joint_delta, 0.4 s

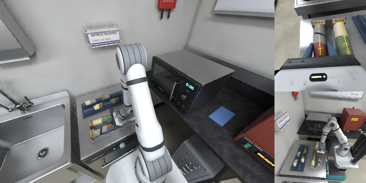R joints 6 32 141 -97 -51 -172, 399 135 53, 7 76 -64, 100 -8 1, 47. Torso joints 520. Base. Camera -2 111 708, 65 -35 -67, -47 -88 0

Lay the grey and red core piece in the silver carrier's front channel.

R489509499519502489490 B500500500
